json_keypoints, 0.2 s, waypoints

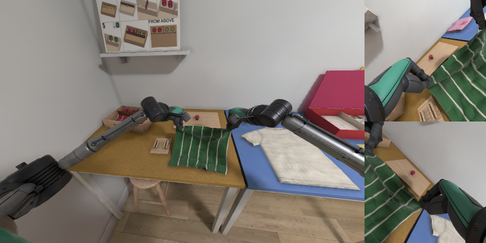R 627 -70 144, 22 12 -97, 89 39 25, 0, tips 15 42 124, 24 48 125, 5 47 125, -10 43 56, -22 42 51. L 601 158 142, 23 -4 -97, -96 16 -24, 0, tips 15 -41 125, 23 -47 124, 5 -48 125, -10 -43 56, -22 -42 51. Base. Head 14 26. Camera 165 22 491, 78 22 -58, 24 -97 -4
{"right": {"points": [600.6, -84.7, 259.8, 618.3, -74.3, 141.1, 636.0, -66.6, 146.1], "thumb": [15.3, 41.7, 124.5], "index": [23.6, 48.0, 125.0], "middle": [5.1, 46.6, 125.3], "ring": [-9.8, 43.4, 55.6], "little": [-22.1, 42.1, 50.7]}, "left": {"points": [573.0, 162.7, 258.3, 591.5, 159.8, 139.4, 610.7, 156.7, 144.1], "thumb": [14.8, -40.7, 124.8], "index": [23.3, -46.8, 124.5], "middle": [5.1, -48.0, 125.5], "ring": [-10.0, -42.6, 56.0], "little": [-21.7, -41.8, 50.9]}, "base": [0.0, 0.0, 0.000], "head": [0.245, 0.458]}

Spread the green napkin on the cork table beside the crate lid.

{"right": {"points": [625.2, -82.7, 230.5, 646.2, -71.5, 112.4, 663.8, -63.9, 118.0], "thumb": [18.3, 68.1, 112.1], "index": [19.0, 35.4, 119.5], "middle": [4.9, 35.4, 118.4], "ring": [-9.9, 43.0, 55.6], "little": [-21.8, 42.0, 51.0]}, "left": {"points": [597.5, 167.1, 229.7, 619.1, 163.8, 111.3, 638.2, 160.7, 116.5], "thumb": [18.5, -68.9, 111.7], "index": [19.1, -34.5, 118.8], "middle": [4.9, -35.5, 117.7], "ring": [-10.5, -42.3, 56.2], "little": [-21.3, -41.8, 50.8]}, "base": [0.1, 0.0, 0.000]}
